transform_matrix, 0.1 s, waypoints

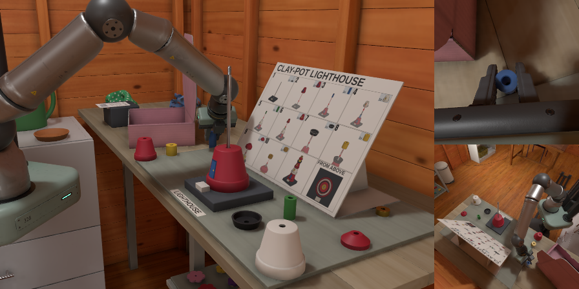R 415 475 39, -35 54 -77, 84 54 0, 22. Base. Camera 838 -708 392, -31 91 -29, 95 33 1
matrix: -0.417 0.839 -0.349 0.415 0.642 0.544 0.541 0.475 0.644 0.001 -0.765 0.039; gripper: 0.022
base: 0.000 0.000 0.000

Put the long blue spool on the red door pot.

matrix: -0.417 0.840 -0.349 0.420 0.642 0.543 0.541 0.467 0.644 0.002 -0.765 0.071; gripper: 0.000
